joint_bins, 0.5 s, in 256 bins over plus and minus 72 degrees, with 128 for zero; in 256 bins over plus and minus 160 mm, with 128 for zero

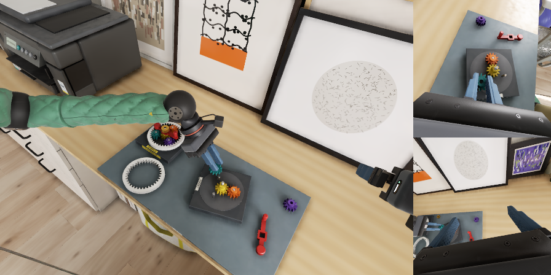R joints 8 79 -17 131 -128 48 38, 663 -407 358, 70 25 -67, 28 -96 -6, 110. L joints 28 28 -52 108 -126 68 -24, 649 -45 94, 12 -58 -80, -98 -20 0, 18. Torso joints 844. Camera 294 -309 685, 52 44 -73, 68 -74 3

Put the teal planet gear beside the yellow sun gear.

128 128 128 128 128 128 128 255 130 126 126 124 136 127 115 24 128
